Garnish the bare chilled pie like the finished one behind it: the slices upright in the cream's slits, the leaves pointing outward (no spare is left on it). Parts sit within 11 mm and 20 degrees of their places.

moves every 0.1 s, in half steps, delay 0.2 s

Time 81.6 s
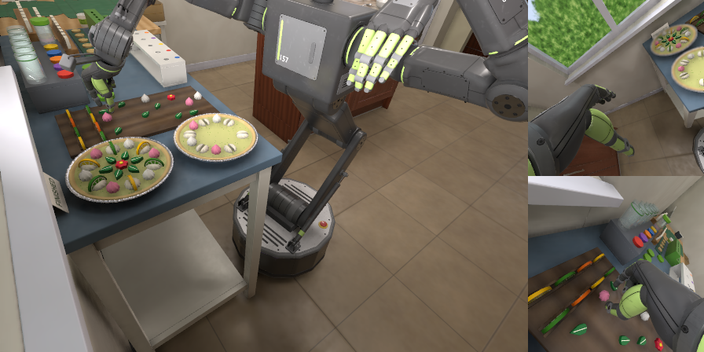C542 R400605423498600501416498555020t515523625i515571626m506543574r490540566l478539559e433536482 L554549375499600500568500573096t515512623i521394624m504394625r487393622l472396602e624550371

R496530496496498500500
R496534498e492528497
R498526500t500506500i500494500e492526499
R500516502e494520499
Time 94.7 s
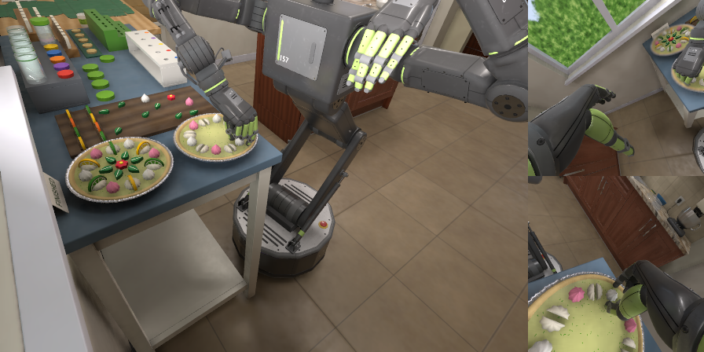C542 R496608399501600499592499460019t516523624i515569626m507543570r490540562l479539556e436544471 L554549374499600500568500573096t515512623i521394624m504394625r487393622l472396602e624550370

R500478504m500500502r500500502
R500466504l500500501
R498460504t500499500i500501500m500500501r500500502l500500501e503478506
R493464509500502500500e499476512
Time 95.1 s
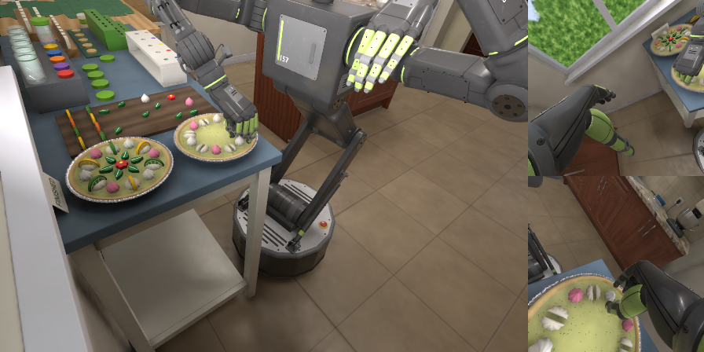C542 R496605399501600499592499460019t515523624i515571626m506543573r490540565l479539558e436543472 L554549374499600500568500573096t515512623i521394624m504394625r487393622l472396602e624550370

R484474518500504500500e492484523
R465480535500508500500e478488546
R445482555500512500500e469490571
R425488575500514498500e461496598
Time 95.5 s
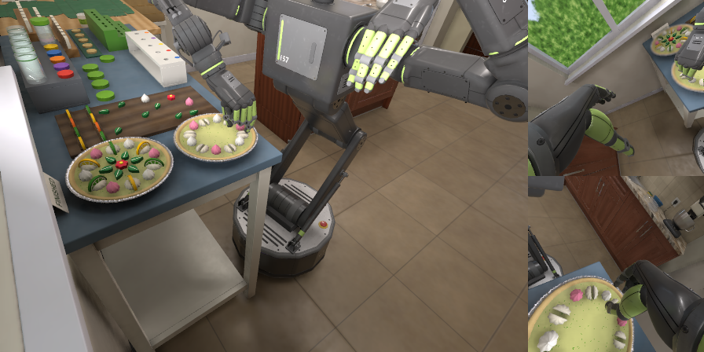C542 R493599402500600499591499458020t515523624i515572626m506543574r490540566l478539559e435539475 L554549374499600500568500573096t515512623i521394624m504394625r487393622l472396602e624550371

R410496589500518498500e461506620
R397498600500520500500e467512640
R392498607502520500500e480520645
R390498609502522500500e494528647
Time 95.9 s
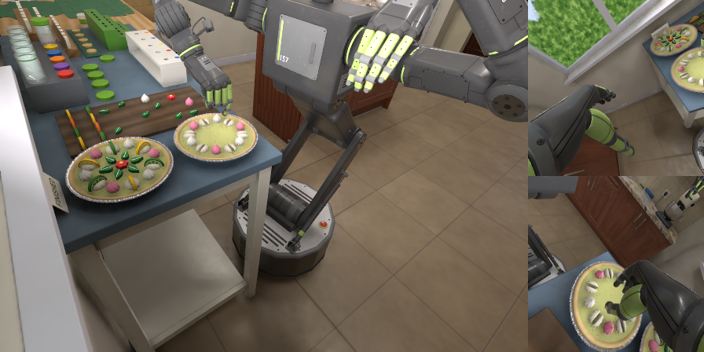C542 R475597419501600498585498447020t515523624i515572626m506543574r490540566l478539559e427538496 L553549375499600500568500573096t515512623i521394624m504394625r487393622l472396602e624550370

R390500609502522500500e508536644
R397504602500520500500e518542627
R406512591502518500500e524540606
R423524574502516502500
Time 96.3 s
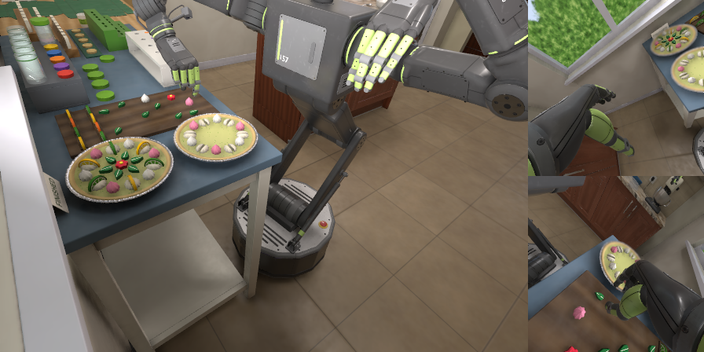C542 R451597443501600497575497433020t515523624i515572626m506543574r490540566l478539559e426545529 L554549375499600500568500573096t515512623i521394624m504394625r487393622l472396602e624550371

R439536556502512502500
R459532538502508500500
R476520522502506500500
R489508511
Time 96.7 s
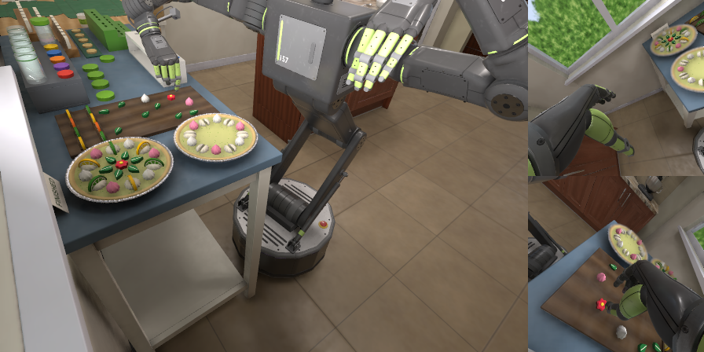C542 R436603458501600498567498426020t515523624i515572626m506543574r490540566l478539559e432553548 L554549375499600500568500573096t515512623i521394624m504394625r487393622l472396602e624550370

hold
hold
hold
hold
hold
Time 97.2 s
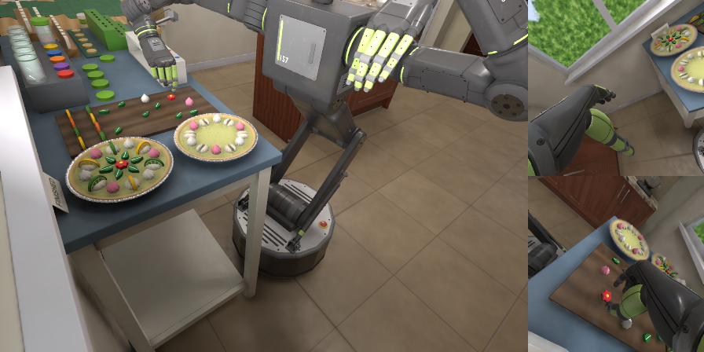C542 R434605460501600498565498424020t515523624i515572626m506543574r490540566l478539559e433555550 L554549375499600500568500573096t515512623i521394624m504394625r487393622l472396602e624550370

R500500498
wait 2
R502498500
hold
R500500500
R500516500500502500500
R502530498500504500500
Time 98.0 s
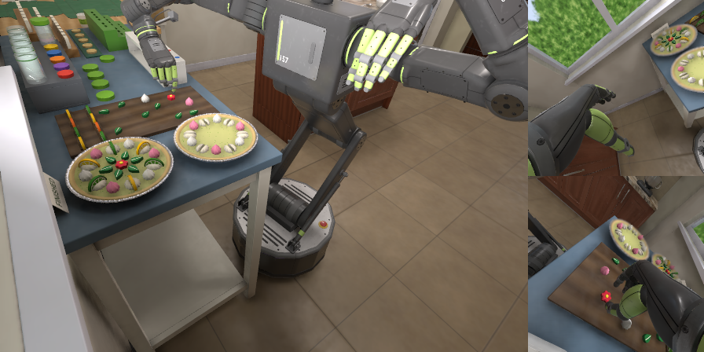C542 R434605460501600498565498424020t515523624i515572626m506543574r490540566l478539559e432555550 L554549375499600500568500573096t515512623i521394624m504394625r487393622l472396602e624550370

R502532498
R500526500t500505500i500493500
R500518502
R500510502t500505500i500493500
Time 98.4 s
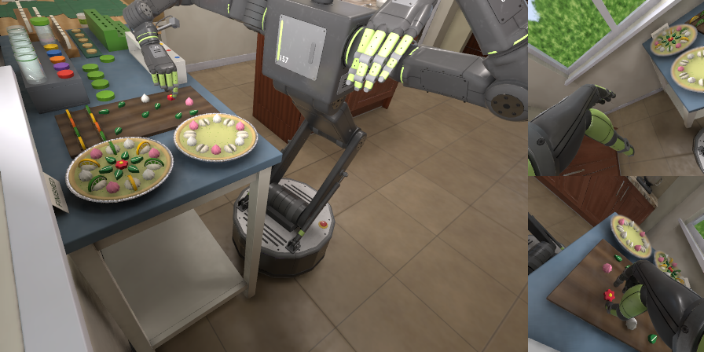C542 R434610460501600498564498423020t515523624i515572626m506543574r490540566l478539559e432556550 L554549375499600500568500573096t515512623i521394624m504394625r487393622l472396602e624550370

Rt500505500i501493500
R500502500i501493500
Rt500505500i501492500
Rt500504499i500494498r500501499
